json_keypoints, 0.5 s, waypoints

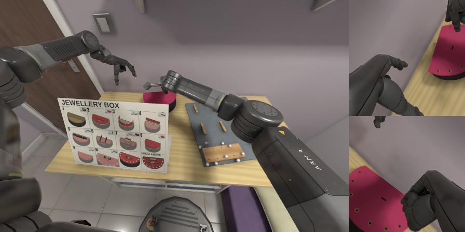R 663 165 134, 29 12 -95, 88 35 31, 0, tips 21 44 80, 17 47 124, 6 44 75, -10 40 66, -22 39 60. L 658 378 201, -1 0 -100, -89 45 1, 96, tips 15 13 123, 23 -104 125, 6 -106 126, -10 -40 66, -21 -39 59. Base. Head 9 42. Camera 125 17 538, 66 12 -74, 16 -99 -1
{"right": {"points": [629.0, 151.0, 247.8, 654.6, 161.4, 130.6, 672.3, 168.5, 136.7], "thumb": [21.4, 43.8, 80.4], "index": [17.2, 47.4, 124.4], "middle": [5.8, 43.7, 74.7], "ring": [-10.0, 40.2, 66.3], "little": [-22.2, 39.0, 59.7]}, "left": {"points": [659.1, 378.0, 320.8, 606.0, 404.6, 201.5, 709.3, 351.9, 200.2], "thumb": [14.7, 12.5, 122.8], "index": [23.3, -103.8, 125.0], "middle": [6.2, -106.2, 125.6], "ring": [-9.8, -39.9, 65.7], "little": [-21.3, -39.3, 59.4]}, "base": [0.0, 0.0, 0.000], "head": [0.162, 0.741]}

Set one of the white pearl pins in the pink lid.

{"right": {"points": [638.9, 124.0, 277.1, 664.3, 134.4, 159.9, 681.9, 141.5, 166.0], "thumb": [22.1, 44.5, 81.3], "index": [16.9, 47.4, 124.7], "middle": [5.8, 43.7, 74.6], "ring": [-10.0, 40.2, 66.2], "little": [-22.1, 39.0, 59.6]}, "left": {"points": [659.7, 377.8, 320.3, 606.6, 404.3, 201.0, 709.9, 351.6, 199.7], "thumb": [14.8, 12.6, 122.7], "index": [23.3, -105.4, 125.0], "middle": [6.1, -106.4, 125.6], "little": [-21.1, -39.3, 59.4]}, "head": [0.160, 0.740]}
